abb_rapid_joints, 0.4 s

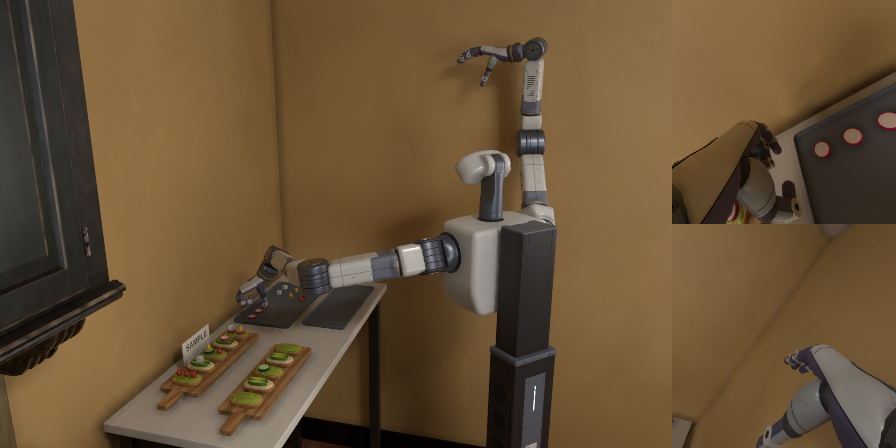R joints 148 19 -29 47 67 -102 11, 376 -179 867, 58 37 -72, 63 36 69, 96, tips 15 -12 123, 21 106 124, 4 106 125, -13 107 122, -28 104 102. L joints 68 71 -72 76 50 -68 67, 581 614 66, -1 0 -100, -58 -82 1, 24, tips 16 -20 106, 17 -74 107, 6 -44 74, -10 -40 66, -21 -39 60. Torso joints 694. Base. Camera -1286 1208 871, 86 -44 -25, -45 -89 -2
T_ROB_R: MoveAbsJ [147.5,19.0,-29.1,46.7,67.4,-102.2,11.0], vmax, fine, tool0;
T_ROB_R: g_MoveTo 96.0;
T_ROB_R: Set_thumb [14.9,-12.0,123.1];
T_ROB_R: Set_index [21.1,105.6,124.2];
T_ROB_R: Set_middle [3.9,106.3,125.3];
T_ROB_R: Set_ring [-12.5,106.7,121.6];
T_ROB_R: Set_little [-28.1,104.4,102.2];
T_ROB_L: MoveAbsJ [67.5,71.2,-72.0,76.2,50.4,-68.1,66.8], vmax, fine, tool0;
T_ROB_L: g_MoveTo 24.3;
T_ROB_L: Set_thumb [16.5,-19.6,106.5];
T_ROB_L: Set_index [16.5,-74.1,107.2];
T_ROB_L: Set_middle [6.5,-43.8,74.5];
T_ROB_L: Set_ring [-9.6,-40.5,66.2];
T_ROB_L: Set_little [-21.3,-39.1,59.9];
Set_torso [694.2];
Set_base [0.0,0.0,0.0];

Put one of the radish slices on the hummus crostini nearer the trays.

T_ROB_R: MoveAbsJ [147.6,19.0,-29.1,46.8,67.5,-102.3,11.1], vmax, fine, tool0;
T_ROB_L: MoveAbsJ [67.4,61.5,-71.8,63.7,49.2,-62.5,60.7], vmax, fine, tool0;
T_ROB_L: g_MoveTo 24.5;
T_ROB_L: Set_thumb [17.1,-19.9,106.2];
T_ROB_L: Set_index [16.5,-74.2,107.3];
T_ROB_L: Set_middle [6.5,-43.8,74.6];
T_ROB_L: Set_little [-21.2,-39.1,60.0];
Set_base [0.1,0.0,0.0];
